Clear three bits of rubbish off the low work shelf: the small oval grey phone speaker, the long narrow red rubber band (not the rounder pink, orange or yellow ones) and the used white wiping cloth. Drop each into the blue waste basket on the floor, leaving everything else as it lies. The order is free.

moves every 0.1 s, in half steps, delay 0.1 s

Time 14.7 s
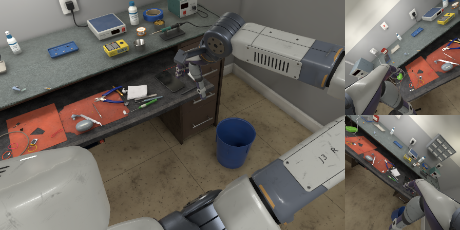C546 R506620397500600500448500585096t515488623i521606624m504606625r487607622l472604602e580571320 L373616375500600500552500415096t515512623i521394624m504394625r487393622l472396602e348602287

hold
B500497503
B500491511
B500481522
B499471534
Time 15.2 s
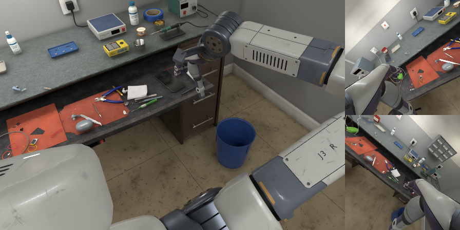C546 R504620400500600500445500584096t515488623i521606624m504606625r487607622l472604602e581571326 L371616373500600500555500416096t515512623i521394624m504394625r487393622l472396602e350602286

B499461544
B498453553
B494445561
B491440567
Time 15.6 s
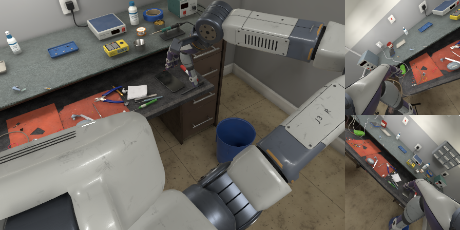C546 R498621413500600500433500575096t515488623i521606624m504606625r487607622l472604602e585571351 L371616366500600500567500425096t515512623i521394624m504394625r487393622l472396602e362603276

B488436572
B484433576
B480434576
B477435575
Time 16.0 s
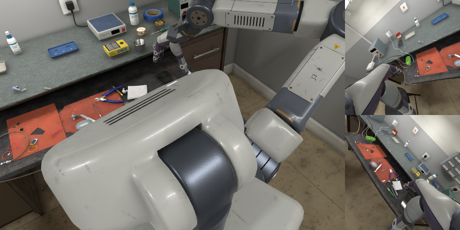C546 R491620425500600500420500561096t515488623i521606624m504606625r487607622l472604602e587571376 L374616355500600500580500439096t515512623i521394624m504394625r487393622l472396602e380603266

B474438574
B472443571
B472451564
B473458557
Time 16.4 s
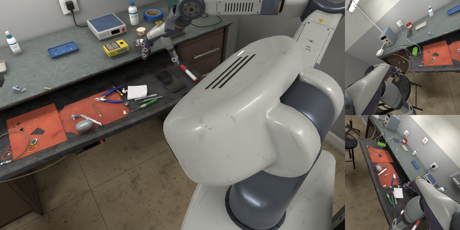C546 R483620431500600500409500542096t515488623i521606624m504606625r487607622l472604602e587571405 L384616338500600500591500458096t515512623i521394624m504394625r487393622l472396602e408603253

B475465549
B479473540
B484480529
B491489518
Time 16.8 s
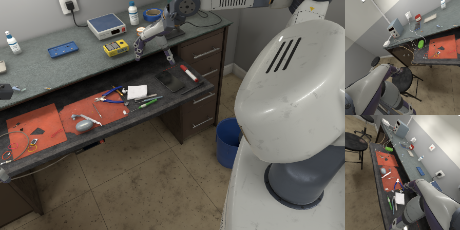C546 R479620431500600500404500529096t515488623i521606624m504606625r487607622l472604602e584571423 L394615325500600500596500471096t515512623i521394624m504394625r487393622l472396602e434603244

B496496507
hold
hold
hold
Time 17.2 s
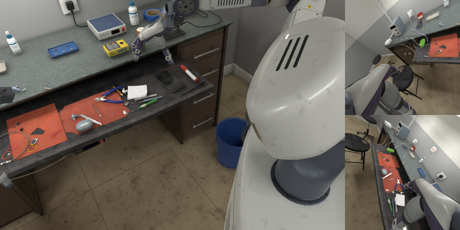C546 R478620431500600500404500528096t515488623i521606624m504606625r487607622l472604602e584571425 L395616324500600500596500473096t515512623i521394624m504394625r487393622l472396602e436603243

hold
hold
hold
hold
Rm500498500
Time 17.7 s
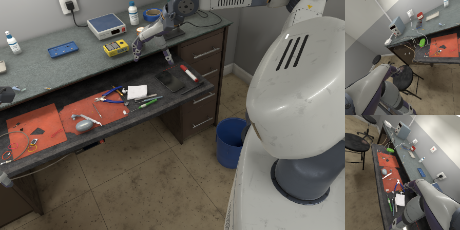C546 R478620431500600500404500528096t515488623i521606624m504606625r487607622l472604602e584571425 L395616324500600500596500472096t515512623i521394624m504394625r487393622l472396602e436602243

Ri498500500m500481499r500489501l500498501
Ri496500500m500456485r500458494l502476507
Ri495500500m502444462r502436467l506446496
Ri496500500m502457456r503447447l507438468
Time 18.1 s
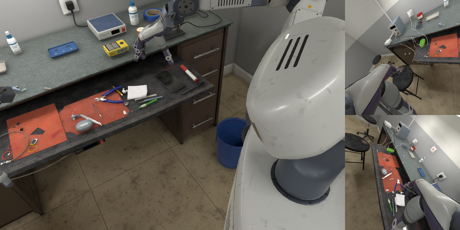C546 R478620431500600500404500528082t515488623i518606624m504563611r488565615l474579609e584571425 L395616324500600500596500472096t515512623i521394624m504394625r487393622l472396602e436602243

Rm502480467r502475452l504460454
Rm501495486l502487464
Rm500499493
Rm500500495r500500498
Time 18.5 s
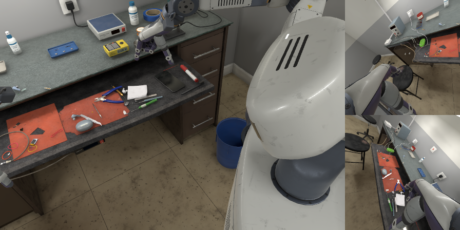C546 R478620431500600500404500528072t515488623i515605624m506543578r490540568l478539564e584571425 L395616324500600500596500472096t515512623i521394624m504394625r487393622l472396602e436602243

Rl501500498e500516509
Re499544523
Rl500500498e497562531
Rl500500498e493568533
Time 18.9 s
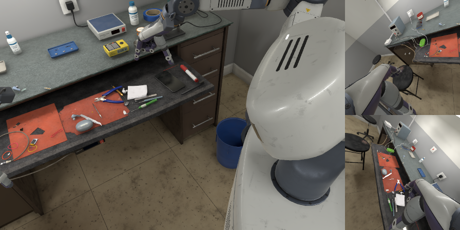C546 R478620431500600500404500528072t515488623i515605624m506543574r490540567l479539562e584579428 L395616324500600500596500472096t515512623i521394624m504394625r487393622l472396602e436603243

Re488568532
Rl500500498e486566528
Re481564524
Re482562521
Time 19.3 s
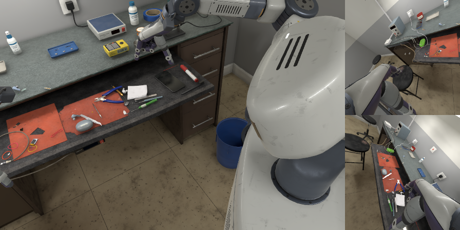C546 R478620431500600500404500528072t515488623i515605624m506543574r490540567l478539560e582589433 L395616324500600500596500472096t515512623i521394624m504394625r487393622l472396602e436602243

R498502501t500505502i500490502e478556519
R485508497500502500500t500512501i500483499e462558521
R467518493500504500500t500511501i500484497e438572525
R447526491500506500500t500511499i500488490e404596526
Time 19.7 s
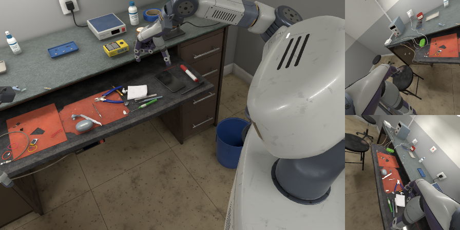C546 R475622430499600500404500529054t515498625i515589624m506543574r490540567l478539559e573605439 L395616324500600500596500472096t515512623i521394624m504394625r487393622l472396602e436602243

R435534490502508499500t500510494i501488484e389606518
R422540486502510499500t500512488i501489487
R412542482500512500500t501512484i501490492
R405544482500512500500t501511487i501491498
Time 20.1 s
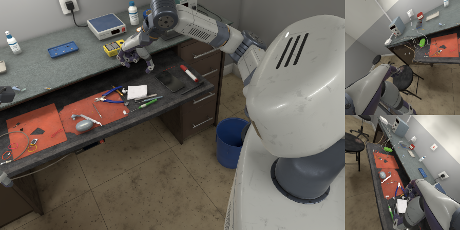C546 R462629429500600500406500534035t516510617i516576609m506543574r490540567l478539559e556621441 L395616324500600500596500472096t515512623i521394624m504394625r487393622l472396602e436602243

R403548481503512501500t501512493i500494500
R403548481503512501500t501510497i501495500
R405548482501512502500t501508500i500499500
R403548483501512502500t500503499i501494498m500500499r500500498l501500499
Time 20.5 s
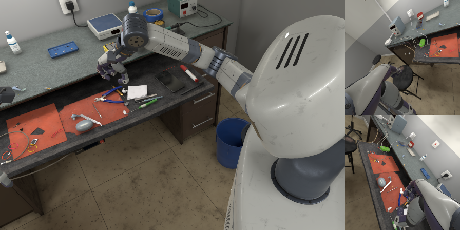C546 R441638425500600500410500543018t517523607i517569608m506543574r490540567l478539559e534632437 L395616324500600500596500472096t515512623i521394624m504394625r487393622l472396602e436602243

R402548484501512502500t499499500i500497500m500500501r500500499l501500500
R402548484501512502500t500501500m500500501
R404548484501512502500t501503500m500500501r500500501
R406548483501512502500t501504500
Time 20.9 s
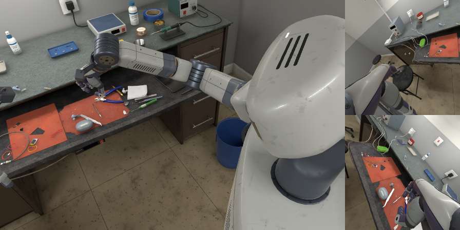C546 R418649421500600500414500551014t517526607i517566608m506543574r490540566l479539559e512638427 L395616324500600500596500472096t515512623i521394624m504394625r487393622l472396602e436602243

R406548483501510502500t500507497i501492496m500500498r500501499l500500499
R404550484502510503500t500501500i500499500m500501500r500501500l500500501
R407552485502510503500t500504498i501495498m500500499r500500499l500500499
R410556486501510502500t500498501i499504501m500500501r500500501l500500501
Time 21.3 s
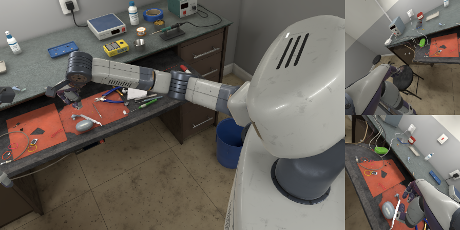C546 R401658418499600500418499557008t517530606i518562607m506543573r490541566l479539559e500640419 L395616324500600500596500472096t515512623i521394624m504394625r487393622l472396602e436602243

R413562487501510502500i500502501
R420566487501512502500
R430572489502514503500
R456572495
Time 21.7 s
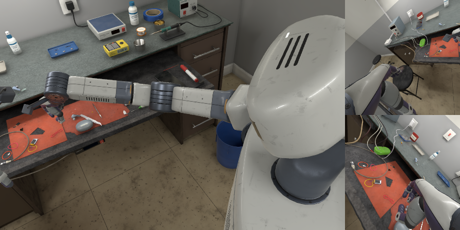C546 R382673414499600501423499564010t517529606i518565608m506543574r490540566l478539560e484638401 L395616324500600500596500472096t515512623i521394624m504394625r487393622l472396602e436602243

R479568500501504502500
R494554506
R497540504
R501522502
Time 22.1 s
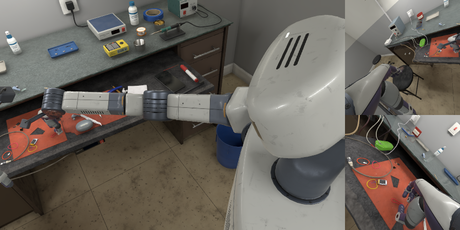C546 R379683414499600501424498565010t517529606i518565608m506543574r490540566l478539560e482640397 L395616324500600500596500472096t515512623i521394624m504394625r487393622l472396602e436602243

R500510500
hold
R501500502
hold
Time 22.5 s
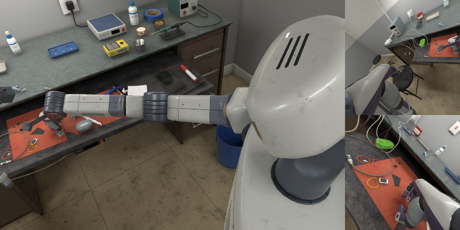C546 R379685414499600501424498565010t517529606i518565608m506543574r490540566l478539560e482641396 L395616324500600500596500472096t515512623i521394624m504394625r487393622l472396602e436602243

hold
hold
R500502500
R502506499
R502510499
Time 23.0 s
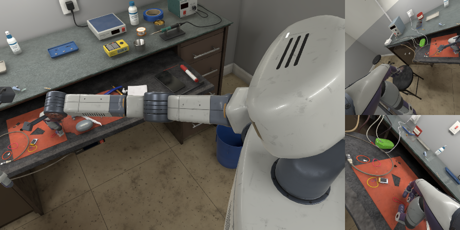C546 R379686414499600501424498565010t517529606i518565608m506543574r490540566l478539560e482641396 L395616324500600500596500472096t515512623i521394624m504394625r487393622l472396602e436602243

R500510500
R500510500
R500512500
R500512500
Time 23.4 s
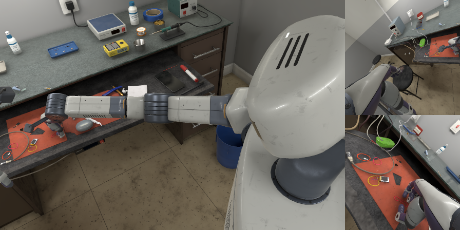C546 R379688414499600501424498565010t517529606i518565608m506543574r490540566l478539560e482642396 L395616324500600500596500472096t515512623i521394624m504394625r487393622l472396602e436602243

R500510500
R500512500
R500500500i499501500
hold
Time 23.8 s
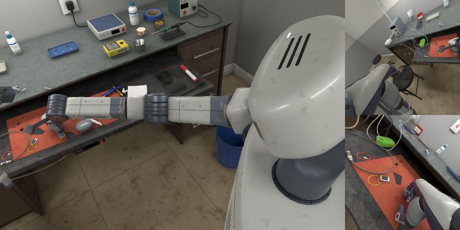C546 R379689414498600501424498565010t517529606i518565608m506543574r490540566l478539560e482642396 L395616324500600500596500472096t515512623i521394624m504394625r487393622l472396602e436602243

hold
hold
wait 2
Rt500505500i500495500
R500502500
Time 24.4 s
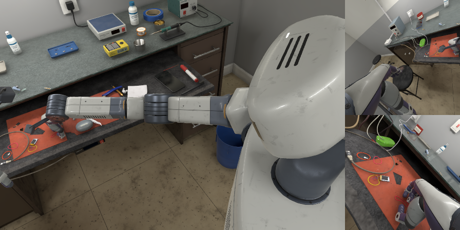C546 R379689414499600501424498565011t517529606i517565607m506543574r490540566l478539560e482642396 L395616324500600500596500472096t515512623i521394624m504394625r487393622l472396602e436602243

hold
R500504500i500495500
hold
Rt500499500i500495500
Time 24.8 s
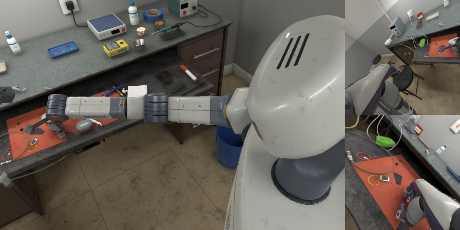C546 R379689414498600501424498565004t517534606i518561607m506543574r490540566l478539560e482642396 L395616324500600500596500472096t515512623i521394624m504394625r487393622l472396602e436602243

Rt500496500i500495500
R501506497
Ri500495500
hold
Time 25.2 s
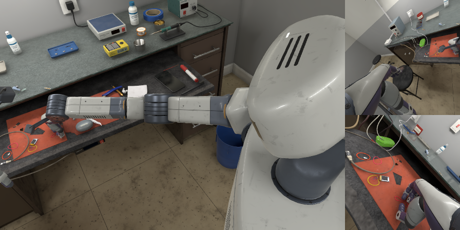C546 R379689414498600501424498565004t517531606i519556608m506543574r490540566l478539560e482642396 L395616324500600500596500472096t515512623i521394624m504394625r487393622l472396602e436602243

Ri500495500
hold
R502506499i500495499
Ri501495499
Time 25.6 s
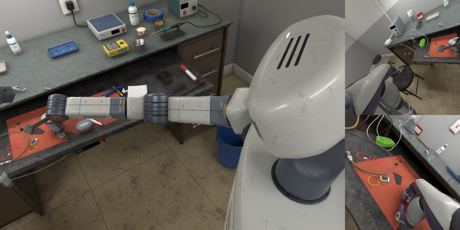C546 R379689414498600501424498565003t517530606i519552608m506543574r490540566l478539560e482642396 L395616324500600500596500472096t515512623i521394624m504394625r487393622l472396602e436602243

R502504499
R500504500i500500501
R500504500t500503499i500499499m500500499r500500499l500500499
Rt500505499i500498499m500500497r500500497l501500497
hold
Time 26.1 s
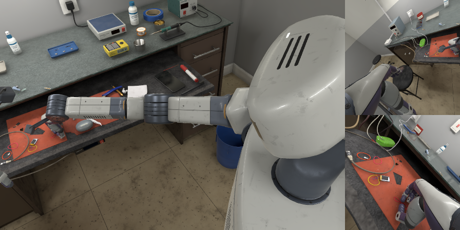C546 R379689414498600501424498565001t517531606i520549607m506543574r490540566l478539560e482642396 L395616324500600500596500472096t515512623i521394624m504394625r487393622l472396602e436602243

Rt501503500i501497499m500500497r500500497
Rt501503500i501497499m500500497r500500497l501501497
Rm500500497
Rt500503499i500496498m500500497r500500497
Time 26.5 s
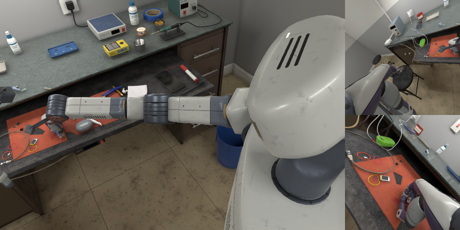C546 R379689414498600501424498565000t518535605i521548606m506543569r490540562l479539556e482642396 L395616324500600500596500472096t515512623i521394624m504394625r487393622l472396602e436602243

Rt500504499m500500497r500500497l500500498
Rm500500497
R500500500m500501498r500501498l500501498
R500492500m500501498
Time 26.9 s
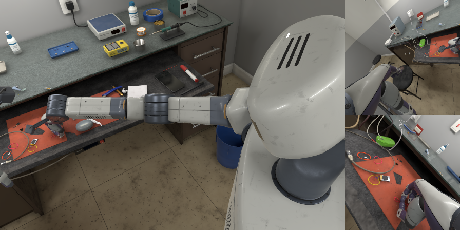C546 R379689414498600501424498565000t518536606i520547606m506543566r490540559l479540553e482642396 L395616324500600500596500472096t515512623i521394624m504394625r487393622l472396602e436602243

R498482501l500501499
R498468501r500501499
R503460501
R508452502
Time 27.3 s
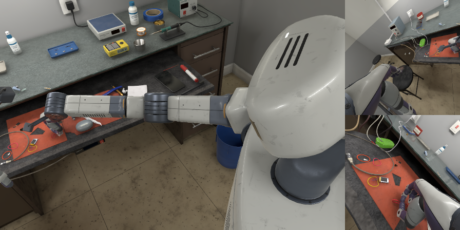C546 R379684414499600501424498565000t518536606i520547607m506544564r490541558l479541552e482641397 L395616324500600500596500472096t515512623i521394624m504394625r487393622l472396602e436602243

R516450505
R523454505
R524464507
R514480504
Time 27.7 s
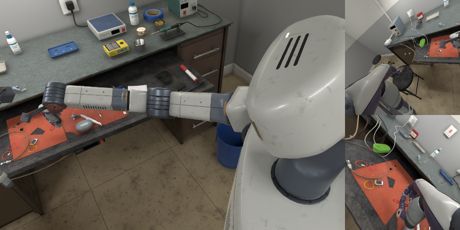C546 R383675415498600501424498565000t518536606i520547607m506544564r490542558l479541552e486640402 L395616324500600500596500472096t515512623i521394624m504394625r487393622l472396602e436602243

hold
hold
hold
R500500500
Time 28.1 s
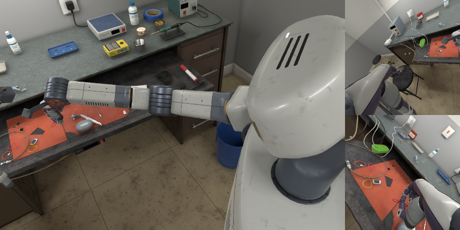C546 R384673415499600501424498565000t518536606i520547607m506544564r490542558l479541552e486640402 L395616324500600500596500472096t515512623i521394624m504394625r487393622l472396602e436602243

hold
hold
hold
hold
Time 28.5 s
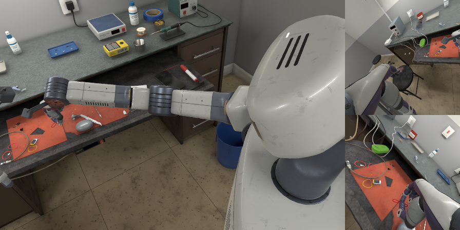C546 R384673415499600501424498565000t518536606i520547607m506544564r490542558l479541552e486640402 L395616324500600500596500472096t515512623i521394624m504394625r487393622l472396602e436602243

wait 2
R519498497501496502500
R539496492501492502500
R562496488501486502500
R575494483501482502500e569532555
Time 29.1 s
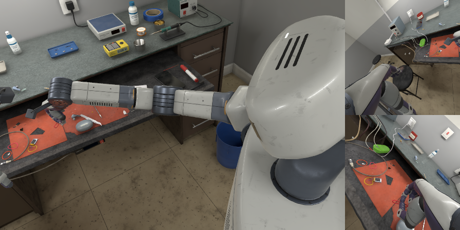C546 R388673415498600502423497563000t518536606i520547607m506544564r490542558l479541552e490643406 L395616324500600500596500472096t515512623i521394624m504394625r487393622l472396602e436602243

R592494481500480500500e582528562
R605494479498478501500e591524562
R611492477498474501500
R611492477501474502500
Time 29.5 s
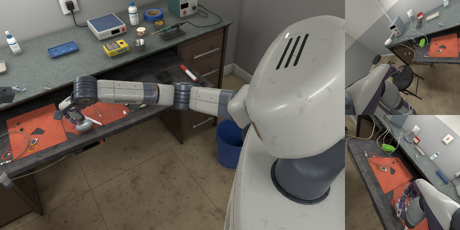C546 R409671410495600502413495550000t518536606i520547607m506544564r490542558l479541552e512650421 L395616324500600500596500472096t515512623i521394624m504394625r487393622l472396602e436602243

R610492476501476502500
R609492474498476501500
R610492476498474501500
R610494480500474500500e608462546
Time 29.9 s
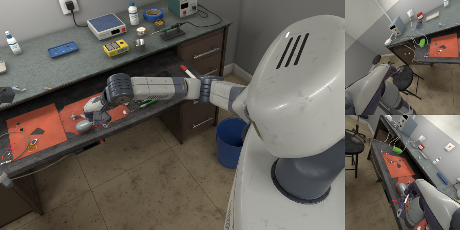C546 R429669405493600502407492536000t518536606i520547607m506544564r490542558l479541552e527651428 L395616324500600500596500472096t515512623i521394624m504394625r487393622l472396602e436602243

R613500485501474502500
R611504489499474503500
R606512494498474501500
R600518499500474500500
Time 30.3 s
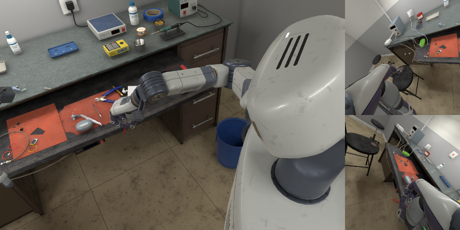C546 R455669401490599502402490516000t518536606i520547607m506544564r490542558l479541552e558634438 L395616324500600500596500472096t515512623i521394624m504394625r487393622l472396602e436602243

R600526507501488502500
R600532511501504502500e562298496
R600542515500516500500
R598548524498526501500
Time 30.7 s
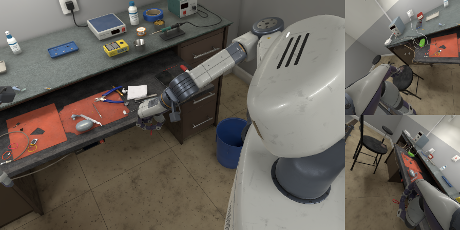C546 R475675403489599503401489511000t518536606i520547606m506544564r490542558l479541552e573598438 L395616324500600500596500472096t515512623i521394624m504394625r487393622l472396602e436602243

R591556532498532501500
R586562539501534502500
R580566541503532501500
R576568542503530501500
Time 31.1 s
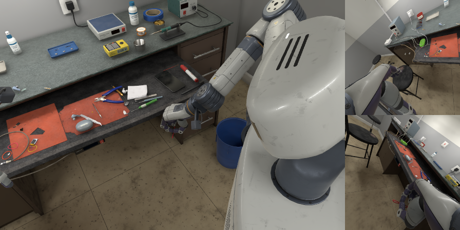C546 R492685409489599505405488530000t518536606i520547606m506544564r490542558l479541552e577591436 L395616324500600500596500472096t515512623i521394624m504394625r487393622l472396602e436602243

R575572545503530501500
R574572546501530502500
R575572545501530502500
R575572545502530499500
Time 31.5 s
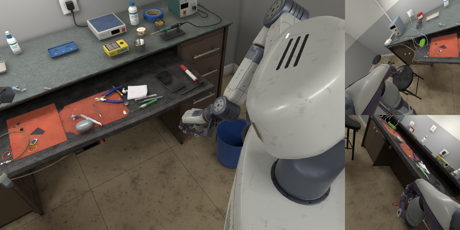C546 R510702419489599508415486551000t518536606i520547606m506544564r490542558l479541552e578595436 L395616324500600500596500472096t515512623i521394624m504394625r487393622l472396602e436602243

R574570546502530499500
R573568549503532501500
R570566553503532501500
R571566554503530501500
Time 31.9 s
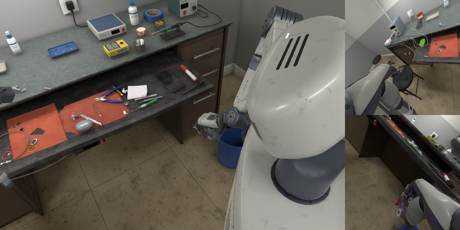C546 R524715427490599511427485567000t518536606i520547606m506544564r490542558l479541552e577601437 L395616324500600500596500472096t515512623i521394624m504394625r487393622l472396602e436602243

R570564560503530501500
R567562563502532499500
R566560569502532499500
R564554570503530501500
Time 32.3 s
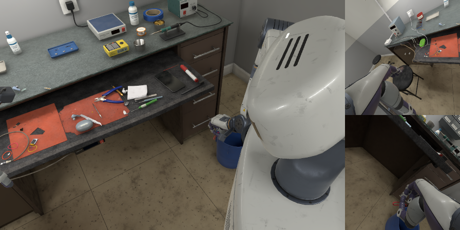C546 R538728440492599515444484581000t518536606i520547606m506544564r490542558l479541552e575610438 L395616324500600500596500472096t515512623i521394624m504394625r487393622l472396602e436602243

R564552574503532501500
R559550577503532501500
R546538566502526499500
R534526550502518499500
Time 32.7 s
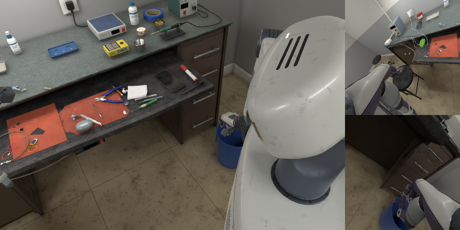C546 R552739455495598517463482591000t518536606i520547606m506544564r490542558l479541552e574618439 L395616324500600500596500472096t515512623i521394624m504394625r487393622l472396602e436602243

R524518539500514500500
R522518536500512500500
R520518537502512499500
R524520539502514499500e512522493
